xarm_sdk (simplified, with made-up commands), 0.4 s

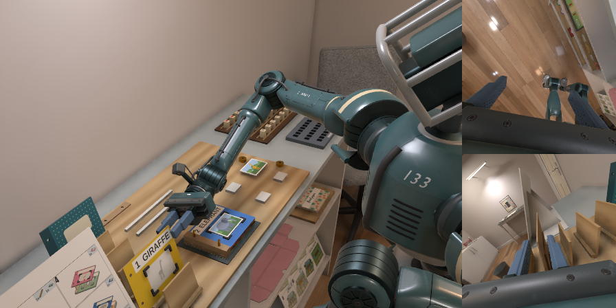R 505 -221 125, 66 74 -10, 68 -65 -35, 30. L 393 339 265, 0 0 -100, 0 -100 0, 110. Base. Camera 633 662 827, -25 -83 -49, -96 28 2
right.set_servo_cartesian([505.1, -221.4, 124.7, -105.8, -68.9, -26.9])
right.set_gripper_position(229)
left.set_servo_cartesian([393.2, 339.4, 265.3, 179.9, 0.0, 0.1])
left.set_gripper_position(850)
base.move(0.0, 0.0, 0.0)

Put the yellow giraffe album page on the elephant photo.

right.set_servo_cartesian([504.7, -221.8, 124.7, -105.8, -68.9, -26.9])
right.set_gripper_position(0)
left.set_servo_cartesian([393.1, 339.1, 265.0, 180.0, 0.0, 0.1])
